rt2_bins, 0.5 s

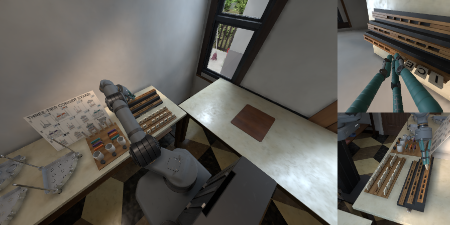R 784 -139 150, 23 -58 -78, -72 43 -54, 10. Base. Camera -2 118 828, 49 -42 -76, -65 -76 0

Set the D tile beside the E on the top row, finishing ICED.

0 137 130 128 124 127 128 239 128 128 128
